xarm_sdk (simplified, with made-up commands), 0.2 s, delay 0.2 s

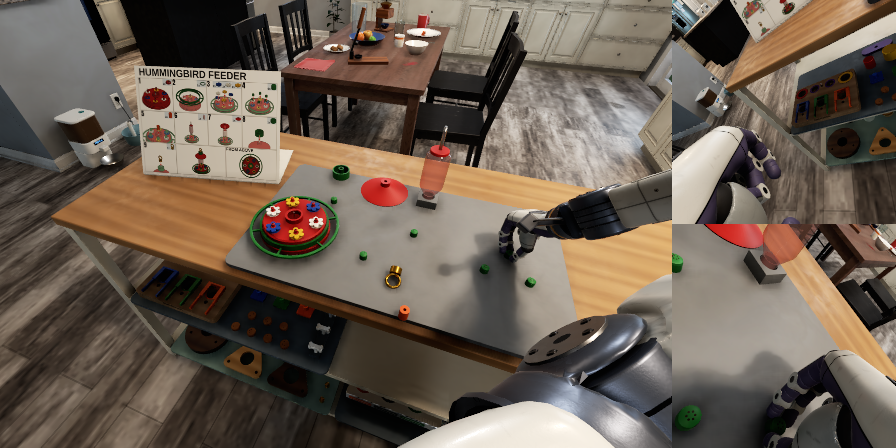R 294 -613 30, -3 1 -100, 90 -43 -3, 11, tips 15 32 125, 24 57 126, 6 57 126, -10 40 66, -21 39 59. L 450 340 76, 8 -4 -100, -90 42 -9, 23, tips 17 -20 106, 16 -73 108, 6 -44 74, -10 -40 66, -21 -39 59. Base. Head -33 44. Camera 119 -45 546, 61 -39 -69, -54 -84 0
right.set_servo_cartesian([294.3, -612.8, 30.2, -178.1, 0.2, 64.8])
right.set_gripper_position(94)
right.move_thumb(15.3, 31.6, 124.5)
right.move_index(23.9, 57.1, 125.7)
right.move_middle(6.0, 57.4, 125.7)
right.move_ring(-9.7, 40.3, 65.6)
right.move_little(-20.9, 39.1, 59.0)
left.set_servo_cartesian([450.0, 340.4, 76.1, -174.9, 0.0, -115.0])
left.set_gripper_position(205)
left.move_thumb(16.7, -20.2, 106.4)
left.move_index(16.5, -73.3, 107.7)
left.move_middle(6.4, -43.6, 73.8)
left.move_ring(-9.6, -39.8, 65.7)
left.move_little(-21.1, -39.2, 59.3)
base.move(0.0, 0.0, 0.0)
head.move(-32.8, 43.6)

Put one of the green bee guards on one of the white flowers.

right.set_servo_cartesian([297.4, -609.0, 41.2, -178.1, 0.2, 65.0])
right.set_gripper_position(0)
right.move_thumb(16.3, 43.6, 120.5)
right.move_index(22.9, 50.7, 123.4)
right.move_middle(6.0, 51.9, 122.7)
right.move_ring(-9.7, 40.2, 61.3)
right.move_little(-20.1, 40.2, 55.0)
left.set_servo_cartesian([449.8, 340.6, 76.0, -174.9, 0.0, -115.0])
left.set_gripper_position(206)
left.move_thumb(17.0, -20.2, 106.4)
left.move_index(16.4, -73.2, 107.6)
left.move_middle(6.4, -43.6, 73.9)
left.move_little(-21.0, -39.4, 59.1)
